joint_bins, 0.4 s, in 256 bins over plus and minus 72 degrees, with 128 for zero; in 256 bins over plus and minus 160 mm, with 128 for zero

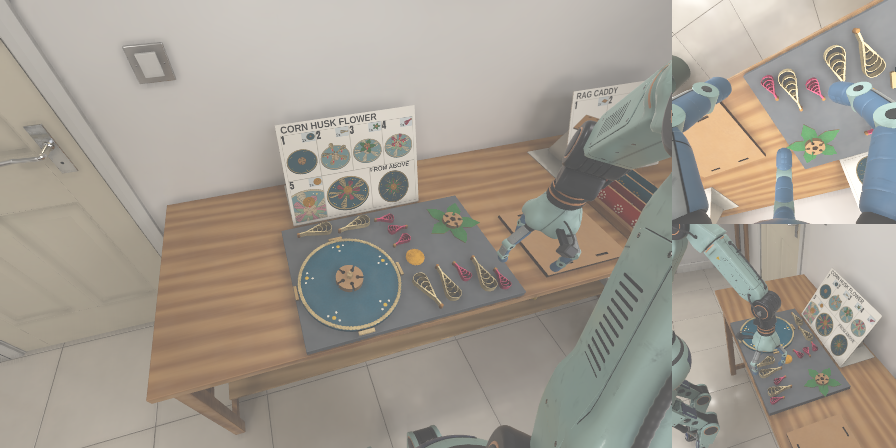R joints 44 17 111 7 46 -81, 309 -306 214, -1 0 -100, 85 53 -1, 94, tips 0 -60 146, 45 26 146, -45 26 146. Torso joints 269. Base. Camera 47 188 755, 62 -19 -76, -29 -96 0

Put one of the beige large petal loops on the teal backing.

127 135 127 129 123 187 114 128 137 128 119 122 128 137 122 128 128 128 128 128
